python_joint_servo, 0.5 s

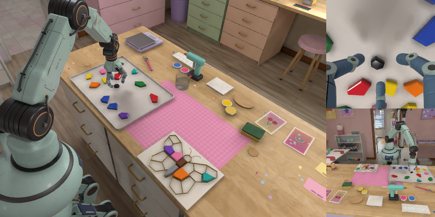R joints -32 43 90 -8 40 -106, 451 295 57, 1 -1 -100, -81 59 -1, 61, tips 0 -39 147, 33 19 147, -33 19 146. Torso joints 270. Base. Camera -37 -645 891, 47 52 -71, 75 -66 2
arm.servo_j([-0.558, 0.745, 1.575, -0.135, 0.703, -1.857])
arm.gripper.move(0.061)
arm.move_thumb(0.000, -0.039, 0.147)
arm.move_index(0.033, 0.019, 0.147)
arm.move_middle(-0.033, 0.019, 0.146)
torso.move(0.270)
base.move(0.000, 0.000, 0.000)

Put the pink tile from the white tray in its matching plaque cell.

arm.servo_j([-0.724, 1.010, 1.066, -0.115, 0.957, -2.360])
arm.move_index(0.034, 0.020, 0.147)
